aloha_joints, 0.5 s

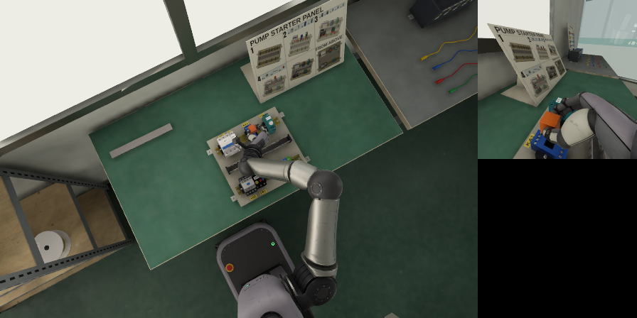R joints 118 32 30 101 50 69 10, 597 -258 106, 70 0 -71, -1 -100 0, 18, tips 13 23 104, 19 54 105, 5 54 105, -8 36 47. Torso joints 806. Base. Camera 358 -66 1204, 15 -8 -99, -47 -88 0
[2.060, 0.567, 0.519, 1.765, 0.875, 1.200, 0.167, 0.23, 0.013, 0.023, 0.104, 0.019, 0.054, 0.105, 0.005, 0.054, 0.105, -0.008, 0.036, 0.047, 0.806, 0.000, 0.000, 0.000]

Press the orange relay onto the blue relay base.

[2.008, 0.550, 0.516, 1.740, 0.847, 1.190, 0.206, 0.04, 0.015, 0.044, 0.097, 0.019, 0.043, 0.102, 0.004, 0.044, 0.101, -0.008, 0.036, 0.047, 0.806, 0.000, 0.000, 0.001]
